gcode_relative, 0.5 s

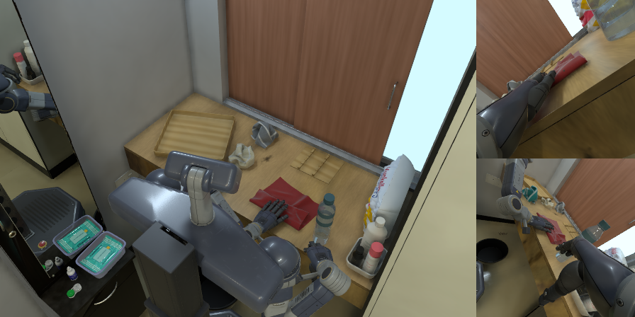R 287 -234 933, 15 14 -98, 71 67 21, 96, tips 15 -12 123, 21 106 124, 4 106 125, -13 107 122, -28 104 102. L 462 24 753, 48 0 -88, -88 0 -48, 29, tips 55 -104 74, 27 -143 97, 4 -153 102, -17 -145 98, -40 -123 85. Base. Camera -453 -498 2235, 55 43 -72, 60 -80 -1

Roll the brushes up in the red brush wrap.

T2 G91 G1 X7.4 Y0.1 Z1.1 A-0.1 B0.6 C0.0 S28.7
